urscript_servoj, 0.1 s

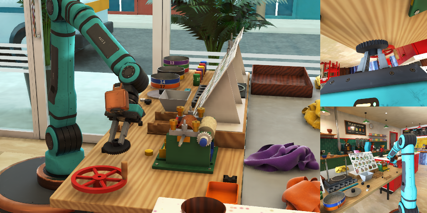R joints 46 2 114 -47 48 87, 435 -560 866, -13 -65 -75, 97 -24 4, 24. Base. Camera 762 -1933 1414, -13 95 -30, 99 14 1
servoj([0.7985, 0.0301, 1.9916, -0.8257, 0.8443, 1.5153])
rq_move(199)
set_base([0.000, 0.000, 0.0000])

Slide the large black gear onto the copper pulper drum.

servoj([0.8777, 0.0654, 1.8174, -0.3552, 0.8982, 1.0715])
rq_move(254)
set_base([0.000, 0.000, 0.0001])
